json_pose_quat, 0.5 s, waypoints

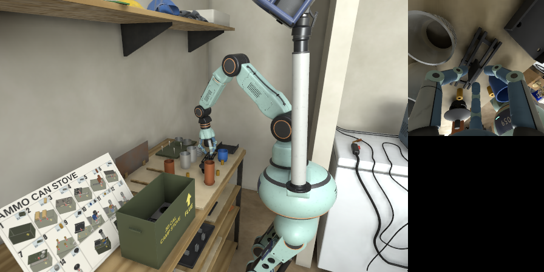R 423 -205 59, -17 -2 -99, -98 -8 17, 35, tips 0 -26 147, 22 13 146, -22 13 147. Base. Camera -66 1107 659, 35 -87 -34, -93 -37 0
{"arm": {"position": [0.423, -0.205, 0.059], "rotation": [0.064, 0.734, -0.674, -0.054], "gripper": 0.035, "thumb": [0.000, -0.026, 0.147], "index": [0.022, 0.013, 0.146], "middle": [-0.022, 0.013, 0.147]}, "base": [0.000, 0.000, 0.000]}

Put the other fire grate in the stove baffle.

{"arm": {"position": [0.423, -0.205, 0.049], "rotation": [0.064, 0.734, -0.674, -0.053], "gripper": 0.033, "thumb": [0.000, -0.023, 0.147], "index": [0.020, 0.011, 0.146], "middle": [-0.020, 0.011, 0.147]}}
